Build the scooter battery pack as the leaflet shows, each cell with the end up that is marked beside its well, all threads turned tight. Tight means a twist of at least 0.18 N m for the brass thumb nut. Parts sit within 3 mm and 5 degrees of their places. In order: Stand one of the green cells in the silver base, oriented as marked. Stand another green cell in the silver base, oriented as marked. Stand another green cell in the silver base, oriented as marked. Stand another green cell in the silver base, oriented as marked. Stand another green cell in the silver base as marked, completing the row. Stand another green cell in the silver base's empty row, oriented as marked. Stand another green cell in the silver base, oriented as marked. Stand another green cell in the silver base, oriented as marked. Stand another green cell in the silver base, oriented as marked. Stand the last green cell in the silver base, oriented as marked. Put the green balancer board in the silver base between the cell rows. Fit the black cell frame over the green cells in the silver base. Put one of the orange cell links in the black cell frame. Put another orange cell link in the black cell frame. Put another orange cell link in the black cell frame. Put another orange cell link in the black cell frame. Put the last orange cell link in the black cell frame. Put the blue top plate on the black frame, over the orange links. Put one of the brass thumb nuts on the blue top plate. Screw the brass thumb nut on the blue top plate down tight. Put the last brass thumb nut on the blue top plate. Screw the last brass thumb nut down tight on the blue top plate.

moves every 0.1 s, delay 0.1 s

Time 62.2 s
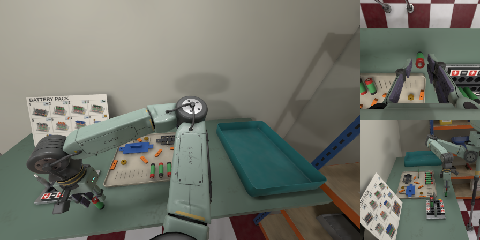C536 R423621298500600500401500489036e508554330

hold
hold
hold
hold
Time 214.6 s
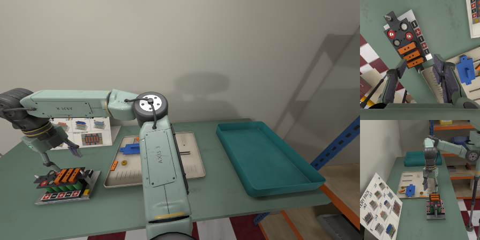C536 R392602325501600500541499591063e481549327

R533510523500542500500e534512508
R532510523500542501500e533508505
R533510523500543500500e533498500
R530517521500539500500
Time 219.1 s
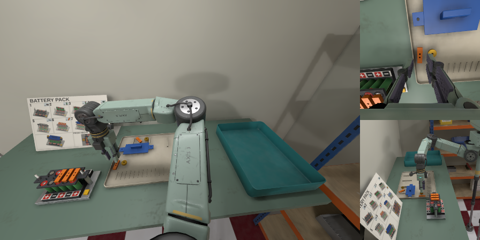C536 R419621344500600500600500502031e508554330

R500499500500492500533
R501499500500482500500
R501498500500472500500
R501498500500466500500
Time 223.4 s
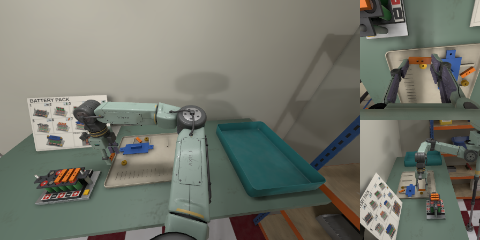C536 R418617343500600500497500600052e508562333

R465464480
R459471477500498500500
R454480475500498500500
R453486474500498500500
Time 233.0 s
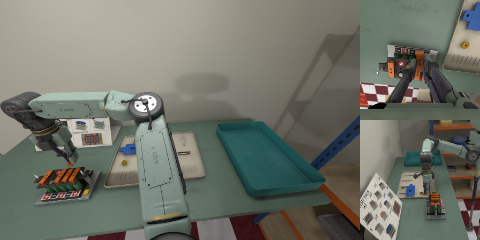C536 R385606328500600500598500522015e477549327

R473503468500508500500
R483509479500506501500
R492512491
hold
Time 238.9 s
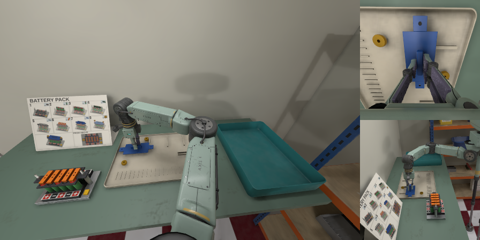C536 R437630370500600500489500599014e520574333

hold
R500498500
R500487500e499497500
R498474498
R490465490
R479463480
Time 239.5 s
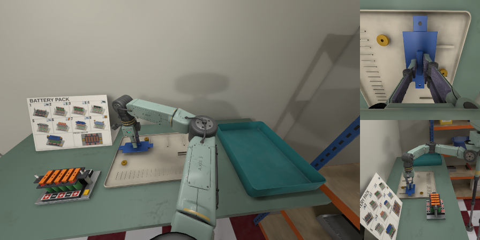C536 R437625370500600500489500599014e519572332

R469470471
R462477465
R460483462
R459482461
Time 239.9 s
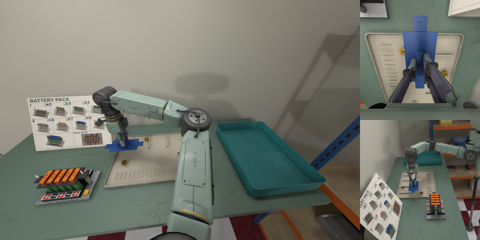C536 R426612359500600500489500599014e511565333

R459483462
R460483463
R460483462
R459482461
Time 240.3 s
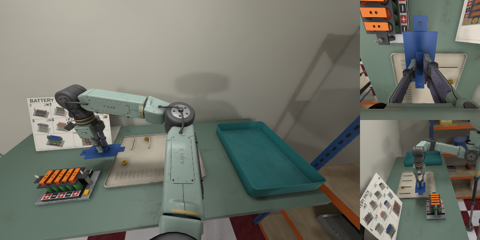C536 R409605343500600500489500599014e497559333

R460482462
R460484463
R461492464
R465501467
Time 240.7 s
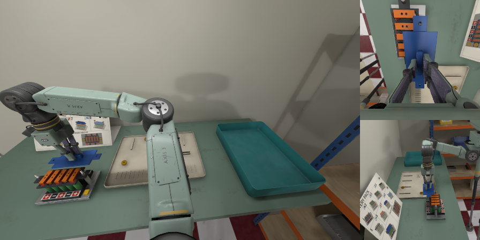C536 R391598327500600500489500599014e480554329

R477512478
R489519490
R498515498
R500506500
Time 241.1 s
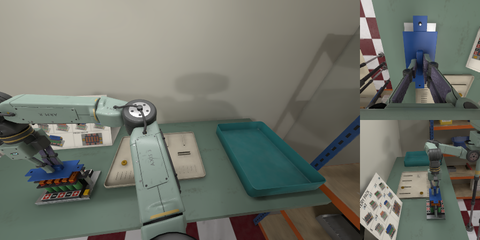C536 R381602317500600500489500599014e470555327

hold
hold
R500501500
R500503500
R500505500500501500500
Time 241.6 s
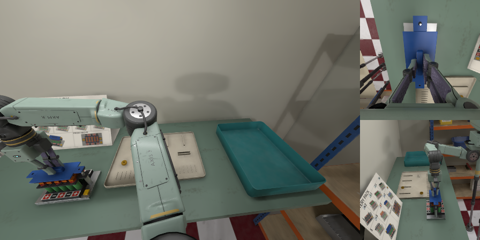C536 R381603317500600500489500599014e470556327

R500506501
R500506501
R500506500
R500505500
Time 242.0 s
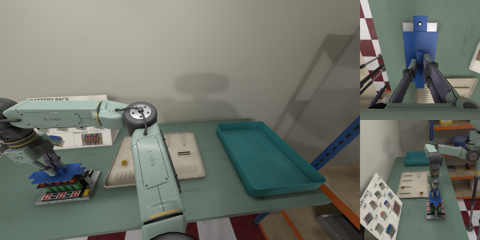C536 R381606317500600500489500599014e470557327

R500505500
R500505500
R500505500
hold
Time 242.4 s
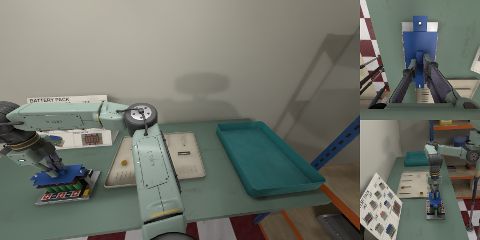C536 R381608317500600500489500599014e470558328

hold
R500501500500500500512
hold
hold
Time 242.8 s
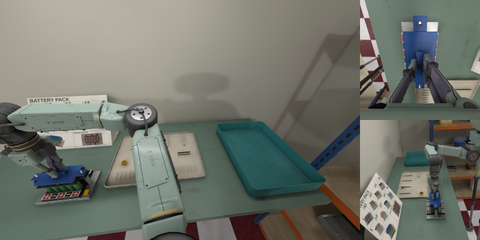C536 R381609317500600500489500599015e470559328

hold
hold
R500492500
R500480500
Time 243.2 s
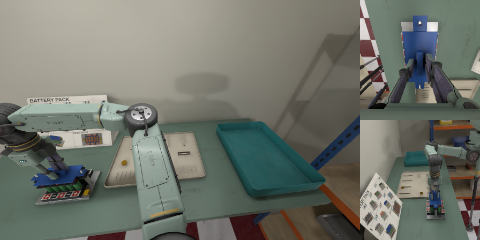C536 R381609317500600500489500599026e470559328

R504466502500497500500e499487496
R510457506500492500500e505486497
R521465513500483500500
R534486521500473500500
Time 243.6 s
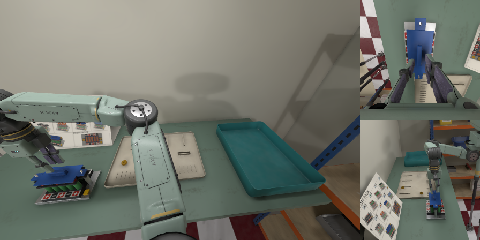C536 R383596318500600500484500599026e471554327

R542509526500467499500
R543522528500466499500e545510511
R542528526500467500500e546508508
R542529525500467500500
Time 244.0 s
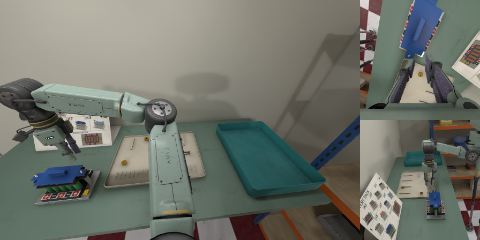C536 R398597328500600500445499583026e486556331

R541529524500467499500
R541530526500467499500
R540529525500468499500
R539528524500469499500
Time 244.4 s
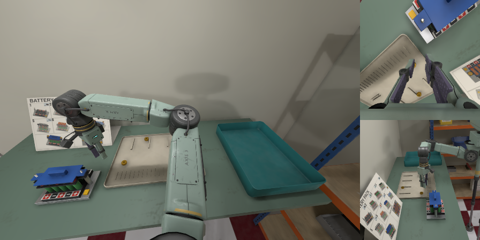C536 R416609339500600500412499548026e505564333

R530528518500476499500
R516526510500487500500
R504518503500495500500
hold
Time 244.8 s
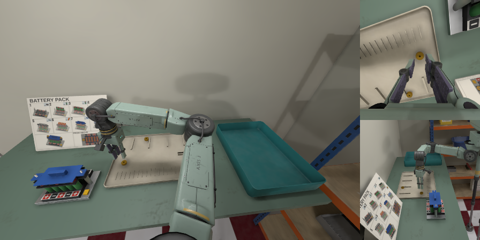C536 R428621346500600500401500516026e517572333

R500501499
hold
R500500500500500500510
R500505501
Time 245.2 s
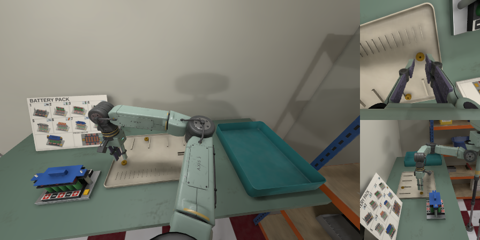C536 R428623346500600500401500515026e517573333

R500514501
R500520500
R499522500
R499519500
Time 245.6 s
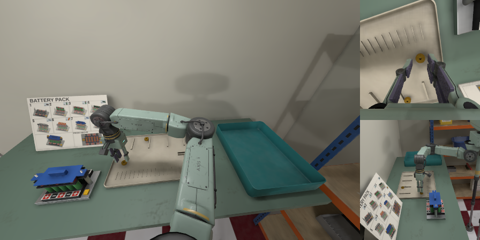C536 R428627346500600500401500515036e517576333

R500514500
R500509500
hold
hold
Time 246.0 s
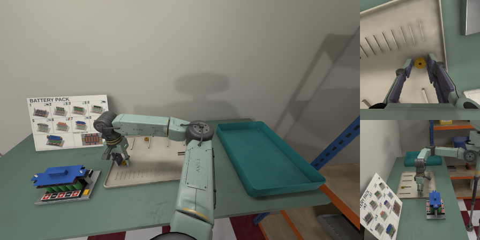C536 R428634346500600500401500515036e517579333

R500499500500500500464
hold
hold
hold
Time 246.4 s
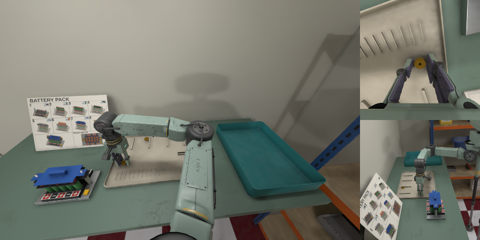C536 R428634346500600500401500515031e517579333

hold
hold
hold
hold
